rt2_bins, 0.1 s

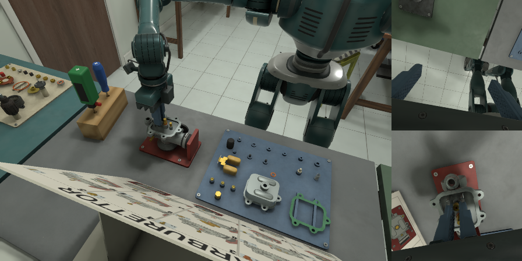R 462 -382 107, 1 0 -100, -100 1 -1, 10. L 331 366 308, 0 0 -100, 0 -100 0, 110. Base. Camera 861 -113 563, -63 -25 -73, -37 93 0

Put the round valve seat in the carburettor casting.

0 128 128 127 128 128 128 239 128 128 128 128 128 128 0 128 128 128
